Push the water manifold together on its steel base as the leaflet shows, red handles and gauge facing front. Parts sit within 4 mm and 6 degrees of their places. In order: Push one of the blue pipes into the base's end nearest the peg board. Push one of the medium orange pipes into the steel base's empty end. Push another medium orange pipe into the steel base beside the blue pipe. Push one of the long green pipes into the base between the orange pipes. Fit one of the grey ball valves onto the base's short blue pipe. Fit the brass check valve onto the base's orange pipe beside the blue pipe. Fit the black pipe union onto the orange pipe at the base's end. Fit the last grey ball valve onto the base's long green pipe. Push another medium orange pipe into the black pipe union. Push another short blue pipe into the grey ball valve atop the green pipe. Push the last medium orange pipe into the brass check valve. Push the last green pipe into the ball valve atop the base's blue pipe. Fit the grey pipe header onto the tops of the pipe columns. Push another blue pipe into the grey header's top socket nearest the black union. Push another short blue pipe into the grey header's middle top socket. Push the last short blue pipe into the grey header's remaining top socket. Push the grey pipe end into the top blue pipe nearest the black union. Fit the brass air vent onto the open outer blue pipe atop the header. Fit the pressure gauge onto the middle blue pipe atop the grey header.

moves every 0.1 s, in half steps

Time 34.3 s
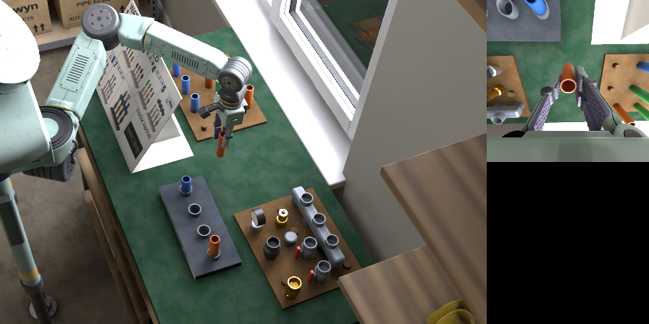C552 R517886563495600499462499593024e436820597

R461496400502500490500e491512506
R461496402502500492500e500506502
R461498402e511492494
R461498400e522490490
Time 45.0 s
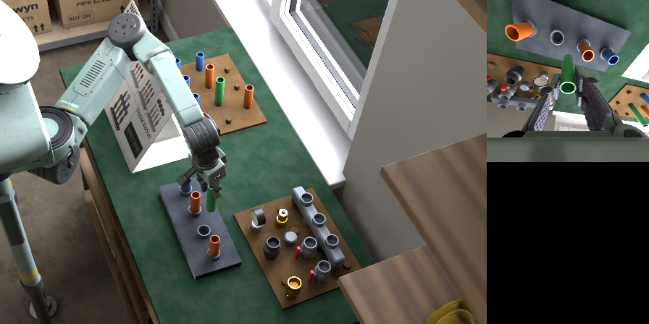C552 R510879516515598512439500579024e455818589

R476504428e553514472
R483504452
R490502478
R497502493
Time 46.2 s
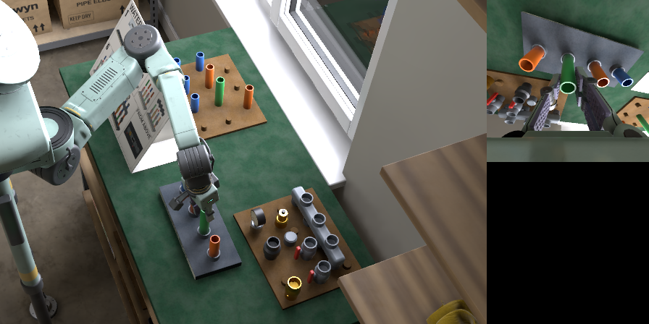C552 R508890507515598511440500580024e465823584

R500524500
R498520500
R498512500
R500506500
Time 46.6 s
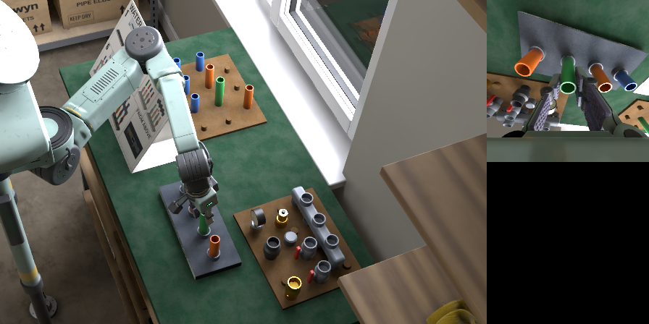C552 R507892507515598511440500580024e466825584

hold
hold
R500502500500500500514
R500500500
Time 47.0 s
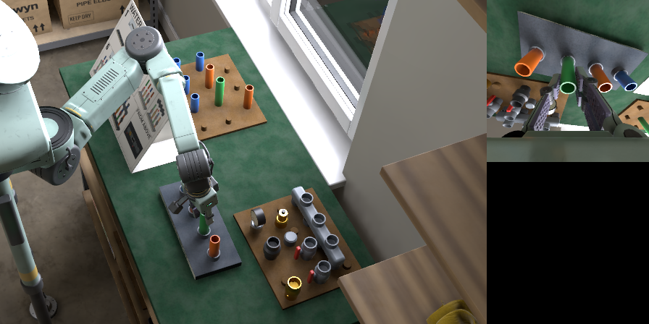C552 R507893507515598511440500580027e466825584

hold
hold
hold
hold
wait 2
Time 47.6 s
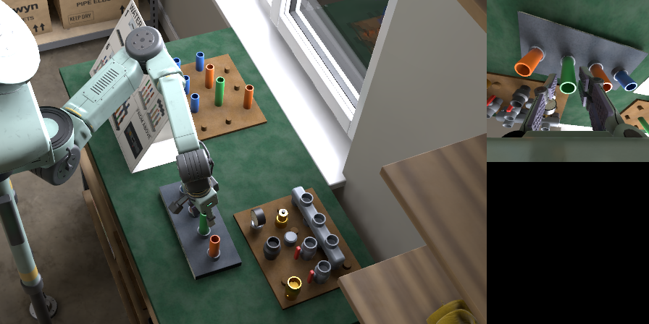C552 R507893507515598511440500580038e466825584

R500472500
R502448500
R511450498500500502500
R527462495500500502516
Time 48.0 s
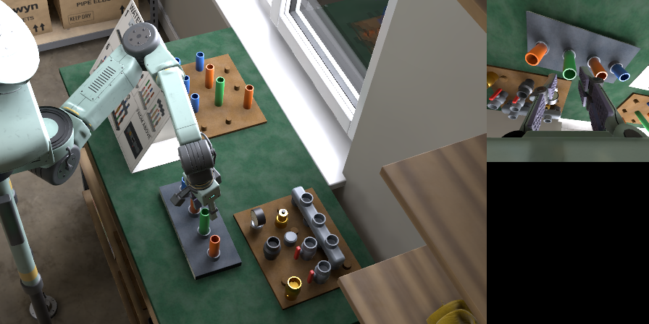C552 R509883506514598511440500580038e465821584

R555472491500502502500
R579478486499504504500
R593484484497504504500
R599490484497504504500
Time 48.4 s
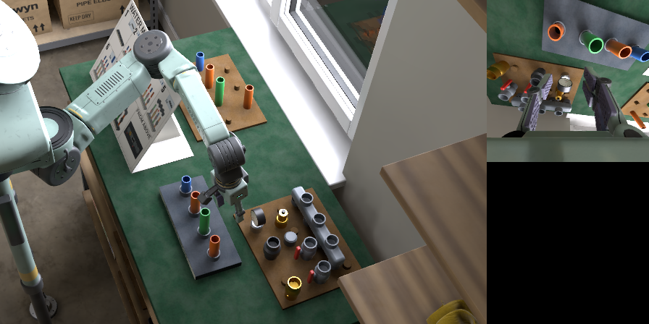C552 R526879503512599509442500581054e472821577

R600494482497508504500
R600498482497510505500
R593504482495510505500
R583510482495512505500
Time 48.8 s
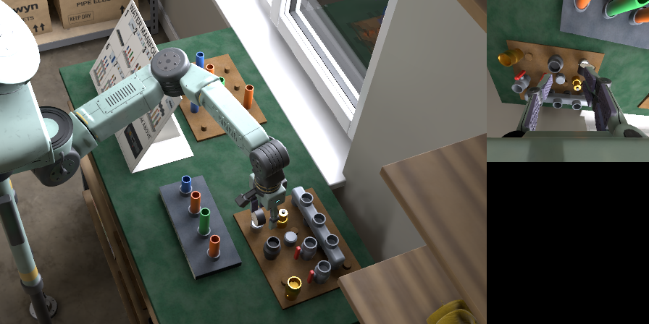C552 R547879499507600505448499585054e483824566

R566510487495514505500
R551508490494514507500
R562508488495510505500
R579510484497506504500
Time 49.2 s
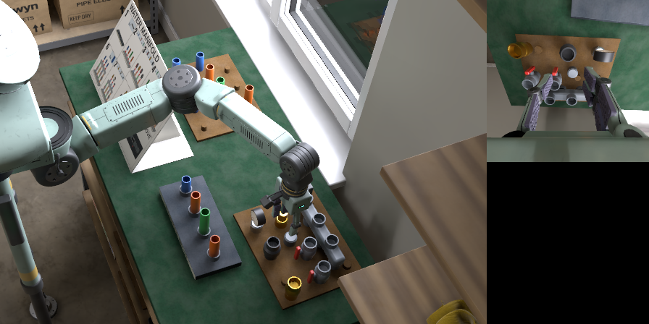C552 R561880497501600501456500590054e490829556

R589512484500506502500
R585514485500504500500
R564514489498502500500
R543512490
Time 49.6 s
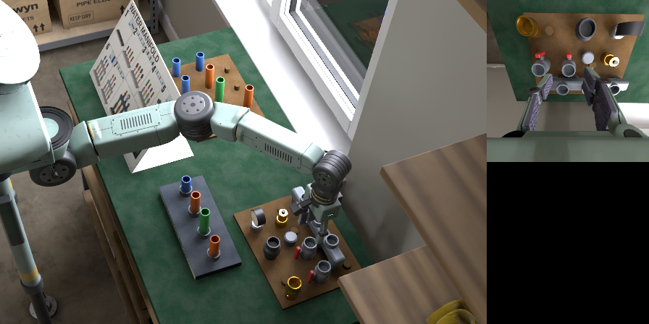C552 R577883494499600499458500591054e498833538

R523508497
hold
hold
R500500500
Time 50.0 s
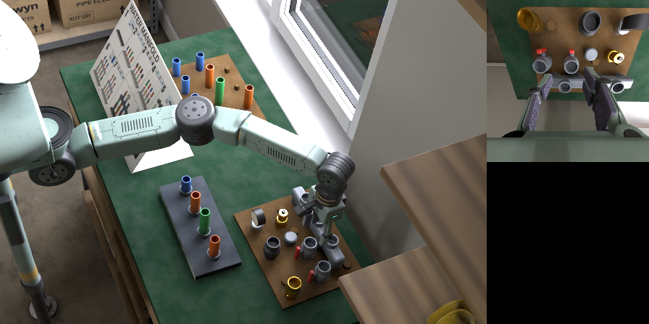C552 R578884494500600500458500591054e499833535

R500504500
R497528504500502500500
R494554509
R494566509
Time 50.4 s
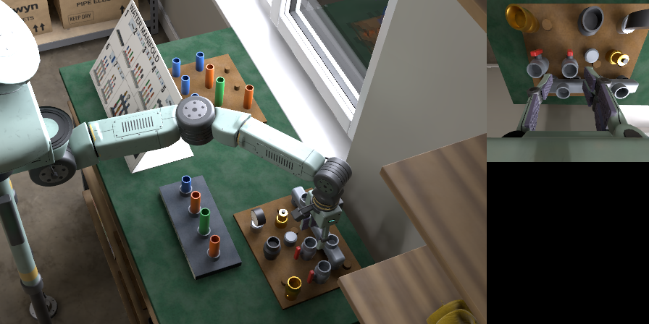C552 R578892495500600500459500591054e499836538

R496566507500500498500
R497556504
R500546502
R500524500
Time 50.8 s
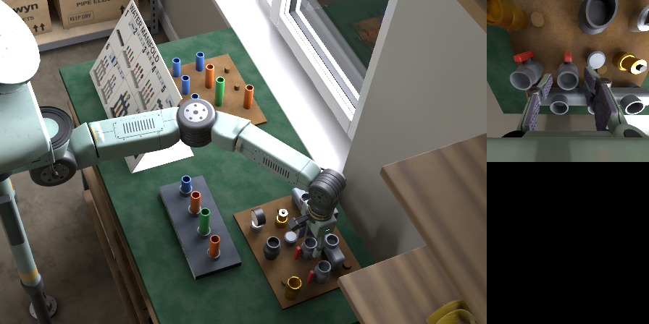C552 R577903495500600500459500591054e499842541

hold
hold
R500500500500500500460
R500500500500500500460
R500500500500500500460
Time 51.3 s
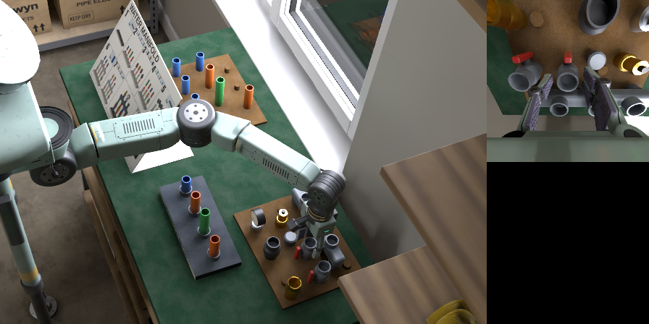C552 R577903495500600500459500591051e499842541

R500500500500500500460
R500500500500500500460
R500500500500500500465
hold
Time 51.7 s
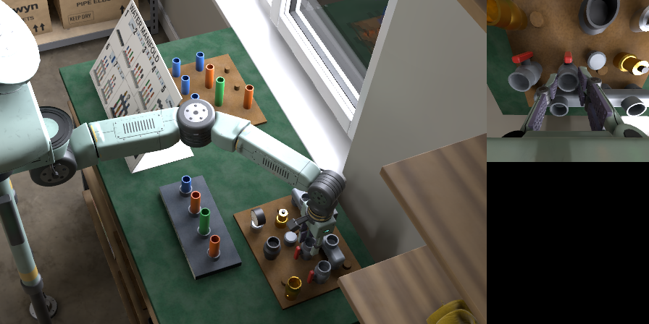C552 R577903495501600500459500591033e499842541

hold
hold
hold
hold
hold
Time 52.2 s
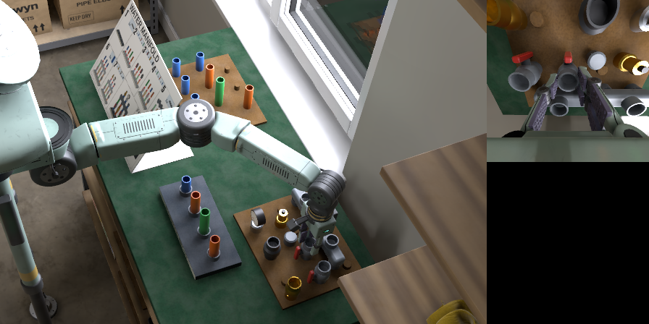C552 R577903495501600500459500591033e499842541

R500474500
R498450502
R489438512
R478444526
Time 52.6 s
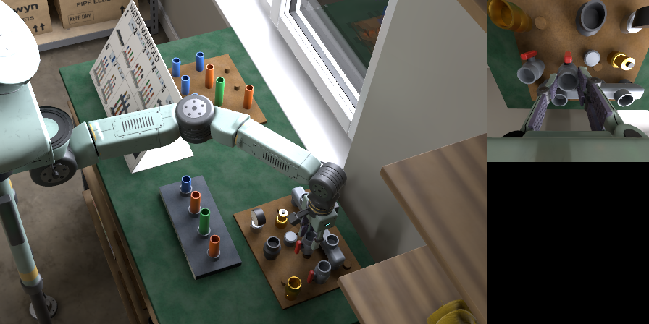C552 R576895496501600500459500591033e498838542

R462446545500500500500
R447444559500502498500
R436448564
R428452563
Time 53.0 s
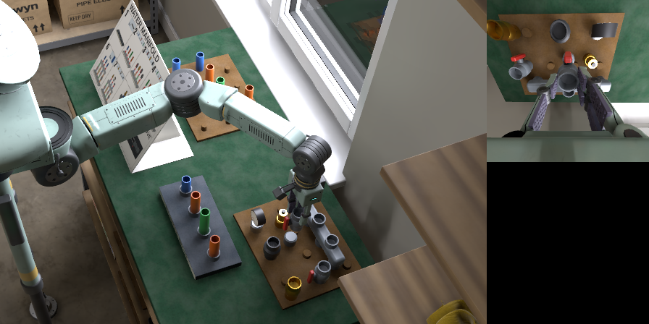C552 R566883508503600501460501592033e490831558

R418460559
R414470550499500504500
R407480544499502506500
R400488541
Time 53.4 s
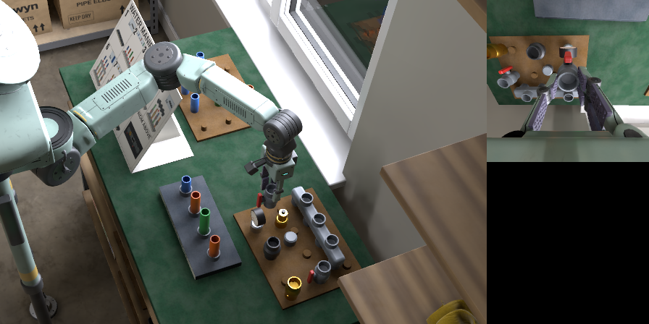C552 R547876519502600500460500592033e476827575

R400494539
R404496539499502504500
R402498539
R402498539500502502500
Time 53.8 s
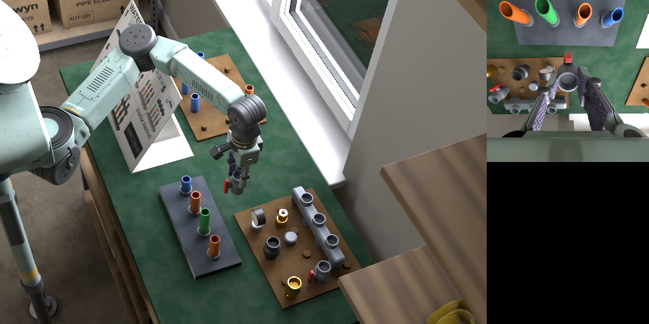C552 R526875528501600500461500592033e459826589

R402500539
R402500539
R404502538
R414504533
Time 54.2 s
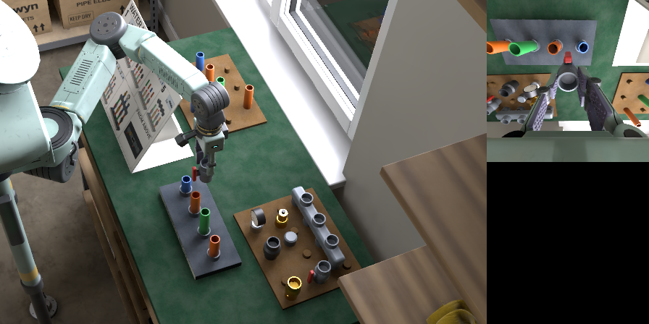C552 R505875536501600500462500592033e440827599

R434506525
R458508518
R480506510
R493502503
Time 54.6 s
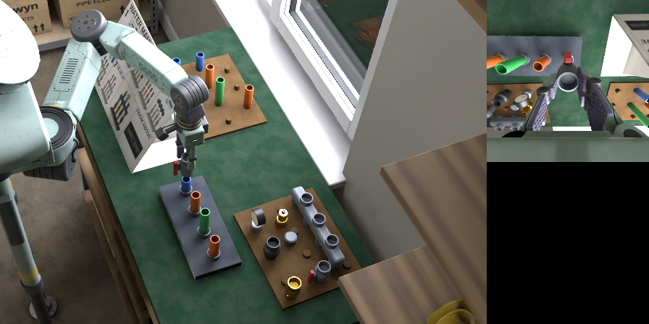C552 R494876540501600500462500592033e429829602

hold
hold
R500520500500502500500
R500538500
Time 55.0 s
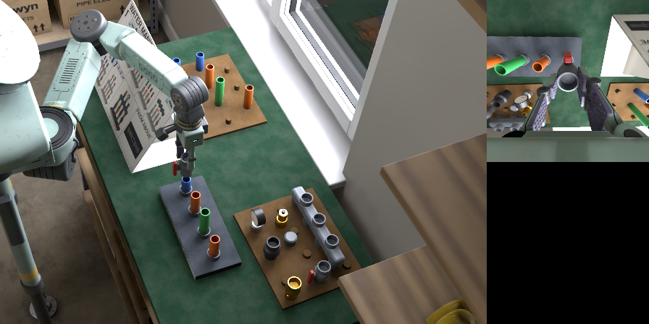C552 R494878540500600500462500593033e429830602

R500540500500502500500
R500532500
R500526500
R500522500
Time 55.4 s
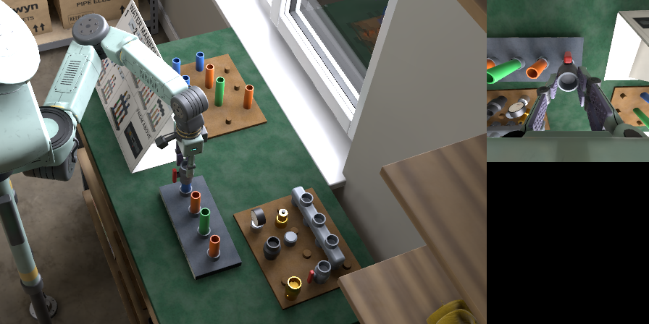C552 R494886540500600500463500593033e430834603

R500522500
R500522500
hold
R500506500
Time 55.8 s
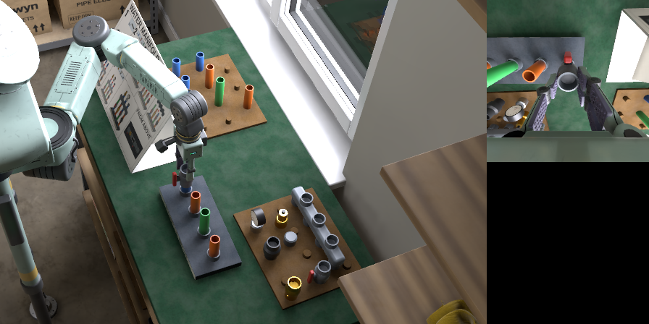C552 R494889540500600500463500593033e430836603

hold
hold
R500504500500500500514
R500500500
hold
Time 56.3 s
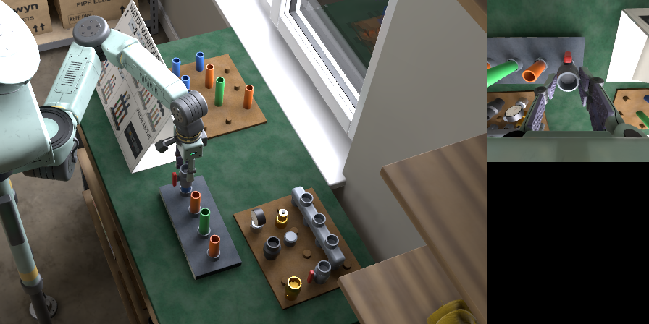C552 R494889540500600500463500593043e430836603

R500498500
hold
hold
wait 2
R500476500
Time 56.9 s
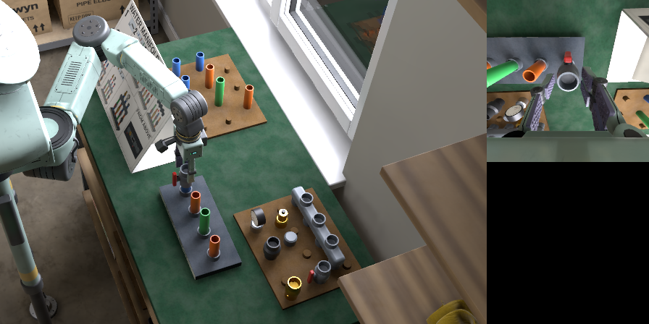C552 R494889540500600500463500593047e430836603

R505454497500500500508
R521456480500502500500
R537472461500504500500
R555482442500506498500
